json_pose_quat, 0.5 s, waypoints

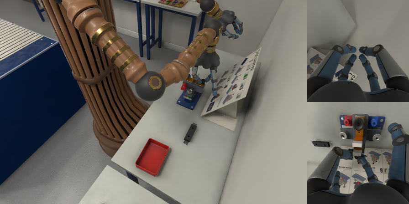R 593 38 159, 10 -11 -99, 74 67 0, 18, tips 0 -19 178, 117 0 176, 0 19 178, -119 0 176. L 674 460 238, 75 27 -60, -11 95 29, 19, tips 0 19 179, 20 0 179, 0 -19 179, -19 0 179. Base. Camera 654 -721 845, -27 57 -78, 90 43 0
{"right": {"position": [0.593, 0.038, 0.159], "rotation": [0.069, 0.402, 0.913, -0.031], "gripper": 0.018, "thumb": [0.000, -0.019, 0.178], "index": [0.117, 0.000, 0.176], "middle": [0.000, 0.019, 0.178], "ring": [-0.119, 0.000, 0.176]}, "left": {"position": [0.674, 0.460, 0.238], "rotation": [0.416, 0.014, 0.896, 0.157], "gripper": 0.019, "thumb": [0.000, 0.019, 0.179], "index": [0.020, 0.000, 0.179], "middle": [0.000, -0.019, 0.179], "ring": [-0.019, 0.000, 0.179]}, "base": [0.000, 0.000, 0.000]}

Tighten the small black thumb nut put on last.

{"right": {"position": [0.594, 0.038, 0.159], "rotation": [0.051, 0.298, 0.953, -0.017], "gripper": 0.021, "thumb": [0.000, -0.021, 0.179], "middle": [0.000, 0.020, 0.178], "ring": [-0.119, 0.000, 0.175]}, "left": {"thumb": [0.000, 0.020, 0.179], "index": [0.020, 0.001, 0.179], "middle": [0.000, -0.020, 0.179]}}
